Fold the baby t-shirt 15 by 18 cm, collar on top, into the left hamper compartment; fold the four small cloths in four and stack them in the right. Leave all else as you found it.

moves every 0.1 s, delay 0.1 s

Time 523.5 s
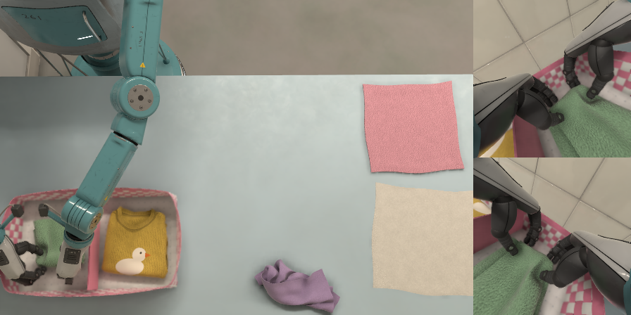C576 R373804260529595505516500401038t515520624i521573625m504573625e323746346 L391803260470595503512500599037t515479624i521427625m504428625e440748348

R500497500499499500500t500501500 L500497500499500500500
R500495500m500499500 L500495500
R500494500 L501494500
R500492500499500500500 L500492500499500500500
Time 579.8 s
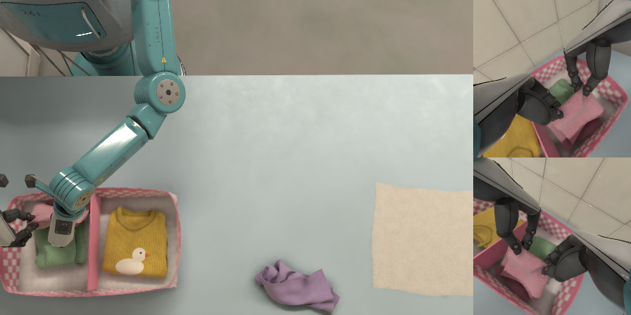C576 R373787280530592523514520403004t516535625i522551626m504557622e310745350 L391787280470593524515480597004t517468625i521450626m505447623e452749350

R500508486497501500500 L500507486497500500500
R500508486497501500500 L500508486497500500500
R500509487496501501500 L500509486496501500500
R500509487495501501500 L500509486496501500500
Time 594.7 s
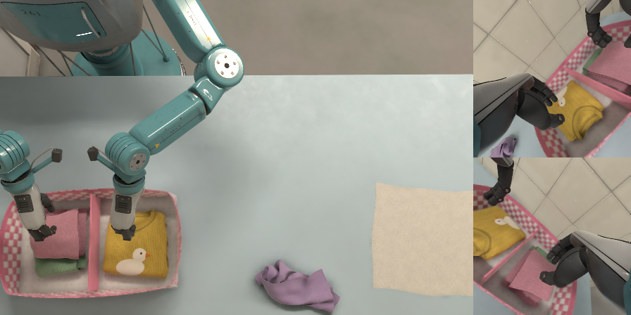C576 R388777284502600495507495400030t515525624i521570625m504569625e322742348 L434777284499600498515502599030t515475624i521431626m504431625e487746362

R503496505502502501500
R501498503 L500500499500500500500
hold
hold
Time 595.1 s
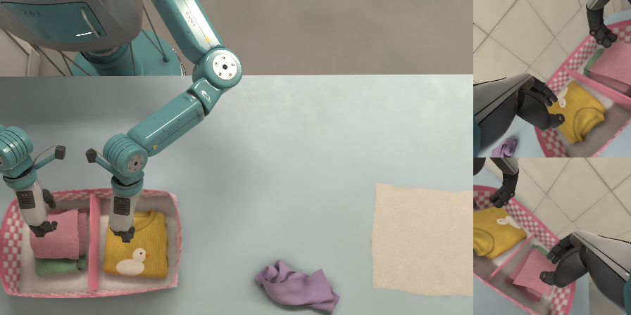C576 R389776286500600497505497400030t515525624i521570625m504569625e324741347 L434777283500600498515502599030t515475624i521431626m504431625e486746361

hold
B500502500
B499505500
B499511500
B498517500
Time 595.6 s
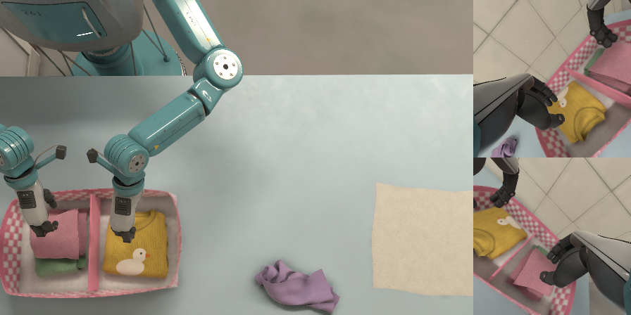C576 R390776286500600497505497400030t515525624i521570625m504569625e326741348 L435777283500600498515502599030t515475624i521431626m504431625e488746361

B497522500
B497527500
R500500500 B496532501
B496537501
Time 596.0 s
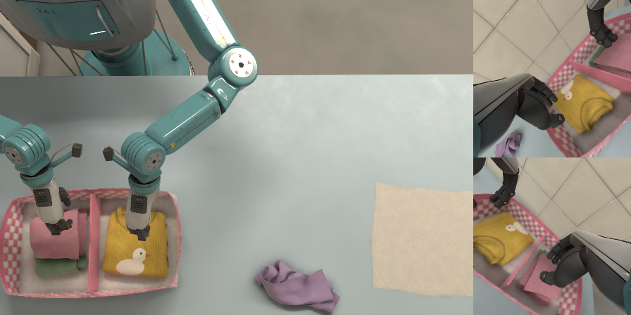C576 R399776287500600497505497400030t515525624i521570625m504569625e334741349 L444777284500600498515502599030t515475624i521431626m504431625e496746362

B495542500
L500500500 B495546500
B494550501
B493554501
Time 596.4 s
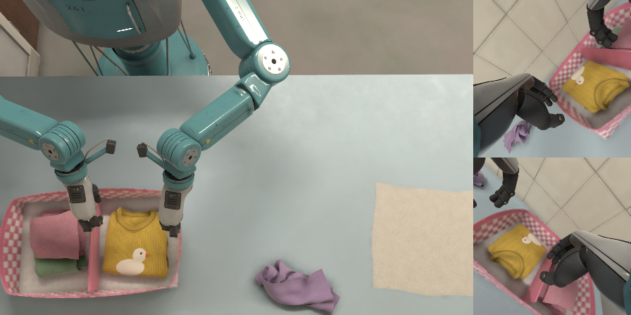C576 R420776290500600497505497400030t515525624i521570625m504569625e359741351 L466777287500600498514502599030t515475624i521431626m504431625e521746365

B493557500
B493560500
B493563501
B492566501
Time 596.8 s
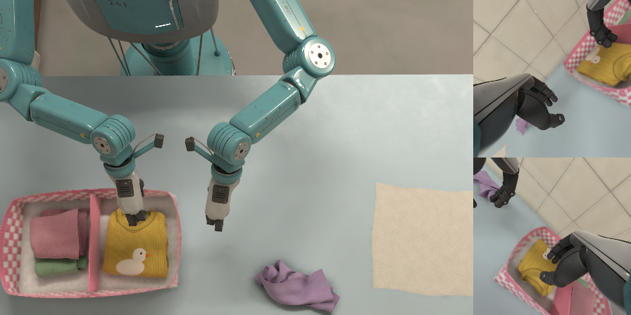C576 R443776292500600497505497400030t515525624i521570625m504569625e379741354 L489777290500600498514502599030t515475624i521431626m504431625e540746367

B492568500
B492569500
B492570501
B492571501
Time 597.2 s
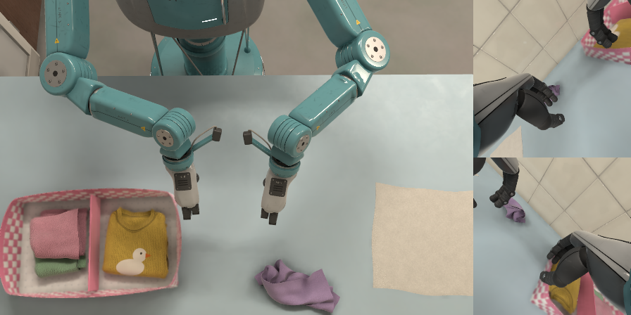C576 R478776296500600497505497400030t515525624i521570625m504569625e417741358 L523777294500600498514502599030t515475624i521431626m504431625e579746372

B492571501
B491570501
B491570500
B492569500
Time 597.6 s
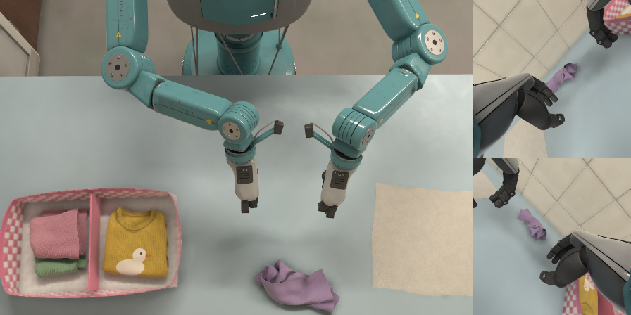C576 R507776300500600497506497400030t515525624i521570625m504569625e442741361 L552777297500600498514502599030t515475624i521431626m504431625e603746375

B492567501
B492565501
B493563501
B493560500
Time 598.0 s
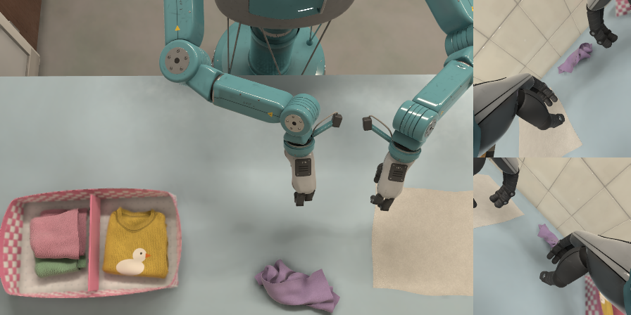C576 R541776304500600497506497400030t515525624i521570625m504569625e479741365 L586777302500600498514502599030t515475624i521431626m504431625e641746380

B493557500
B494554501
B494550501
B495545500
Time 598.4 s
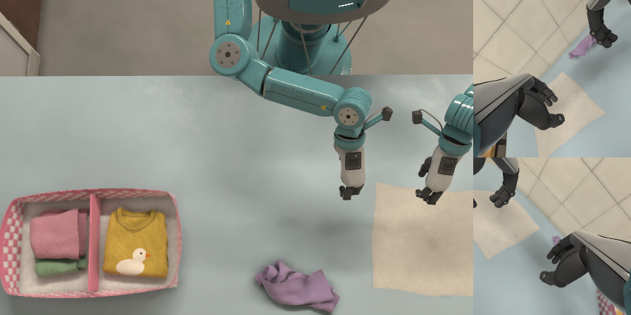C576 R567776307500600497506497400030t515525624i521570625m504569625e504741368 L612777305500600498513502599030t515475624i521431626m504431625e666746383

B495541500
B496536500
B496532500
B497527501
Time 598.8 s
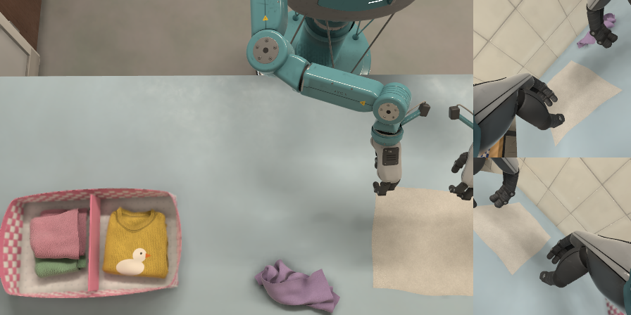C576 R583776309500600497506497400030t515525624i521570625m504569625e517741370 L628777307500600498513502599030t515475624i521431626m504431625e679746385

B498521501
B498515500
B498510500
B499505500
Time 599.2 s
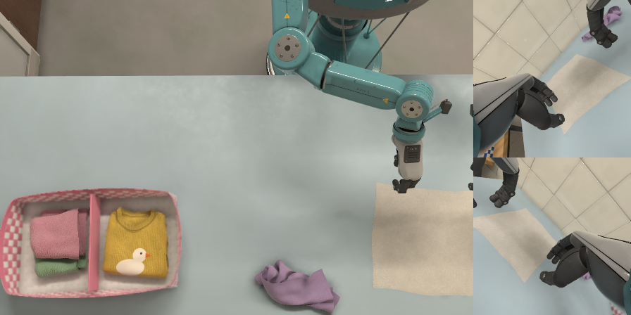C576 R593776310500600497506497400030t515525624i521570625m504569625e527741371 L638777308500600498513502599030t515475624i521431626m504431625e689746386

hold
hold
hold
hold
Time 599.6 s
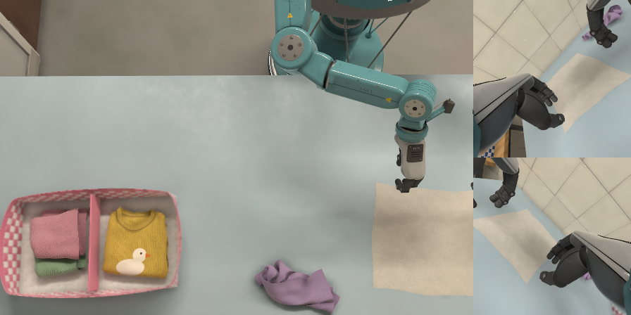C576 R594776311500600497506497400030t515525624i521570625m504569625e529741371 L639777308500600498513502599030t515475624i521431626m504431625e690746387

R501503498 L501503498
R502508496500501500500 L502507496
R504513494500502500500 L503513492500501500500
R505518492500502500500 L505518489
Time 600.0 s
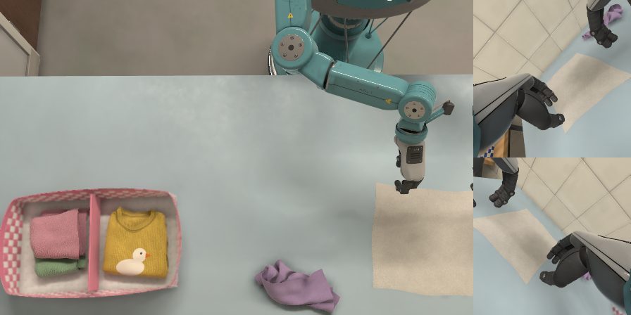C576 R594777310500600497506497400030t515525624i521570625m504569625e529741371 L640778308500600498513502599030t515475624i521431626m504431625e690746387

R506523489500502500500 L506522487500501500500
R507526488500503500500 L506525486500501500500
R507528488500503500500 L506527485
R507528488500503500500e518502503 L507527485499501500500
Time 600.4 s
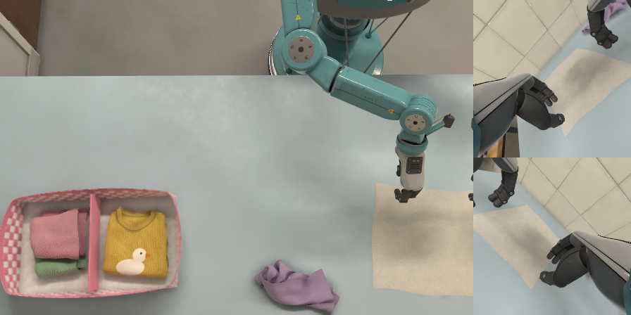C576 R597787306500600498502498400030t515525624i521570625m504569625e536744372 L642787302500600498515502599030t515475624i521431626m504431625e688749386

R506527489e517498502 L506526487
R505525490499502499500e517498502 L505525489500501500500
R504521493499502499500e516499503 L503521491
R502518495e513501504 L503518494
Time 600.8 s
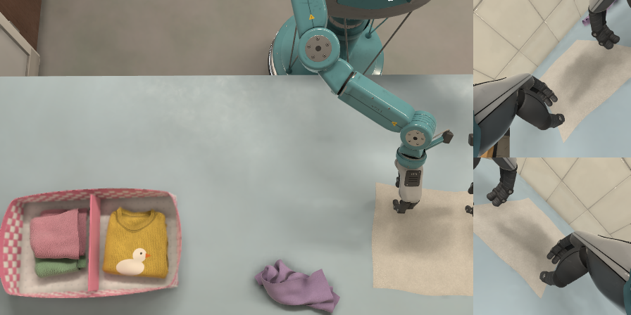C576 R600800300500600498498498400030t515525624i521570625m504569625e545744374 L645800296499600498517502599030t515475624i521431626m504431625e682753385

R501515498500501500500e509504503 L501515497
R501512500 L501512500
R500510500 L500510500
R500509500 L500509500
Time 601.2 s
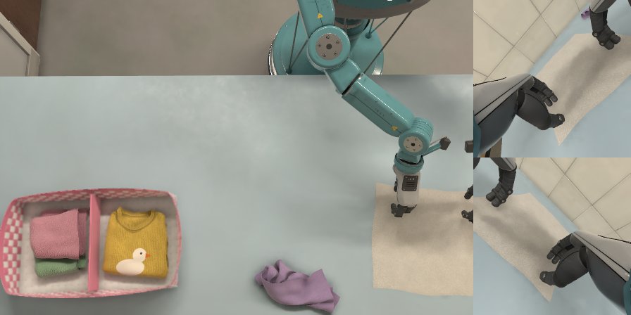C576 R600805299500600498497498400030t515525624i521570625m504569625e548746375 L645806295499600498517502599030t515475624i521431626m504431625e681755385

R500508500 L500507500
R500505500 L500505500
hold
hold
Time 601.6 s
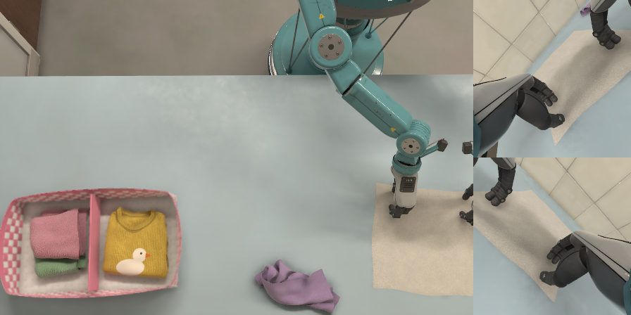C576 R600808300500600498497498400030t515525624i521570625m504569625e549747376 L645808295500600498517502599030t515475624i521431626m504431625e680756385

R500500500
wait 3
R499500500
hold
hold
R500500500
